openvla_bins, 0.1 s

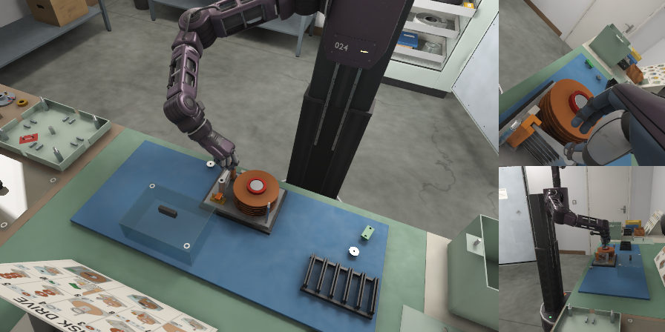R -68 -5 882, 2 69 72, 94 23 -24, 19, tips 13 24 104, 20 54 106, 5 55 106, -9 34 55, -18 33 49. Base. Camera 799, 5 -67 -74

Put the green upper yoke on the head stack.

128 128 128 128 128 128 60 128 128 128 128 128 128 128 128 128 128 128 128 128 128 128 128 128 128
